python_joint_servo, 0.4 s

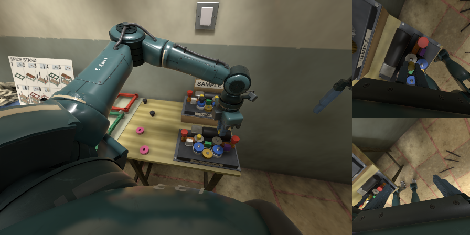R joints 105 31 -88 71 -81 104 -138, 547 -194 263, 0 0 -100, 0 -100 0, 110. L joints 107 29 -108 105 100 -73 24, 436 76 127, 5 -5 -100, -76 -65 0, 18. Torso joints 347. Base. Camera 96 48 479, 59 42 -69, 58 -81 0
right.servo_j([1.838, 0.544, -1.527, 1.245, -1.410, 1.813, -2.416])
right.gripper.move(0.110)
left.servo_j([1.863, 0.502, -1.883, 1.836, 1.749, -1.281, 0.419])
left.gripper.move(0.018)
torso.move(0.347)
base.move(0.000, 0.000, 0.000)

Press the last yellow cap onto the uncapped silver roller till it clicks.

right.servo_j([1.837, 0.545, -1.528, 1.247, -1.411, 1.811, -2.415])
left.servo_j([1.841, 0.500, -1.905, 1.840, 1.719, -1.252, 0.427])
left.gripper.move(0.009)
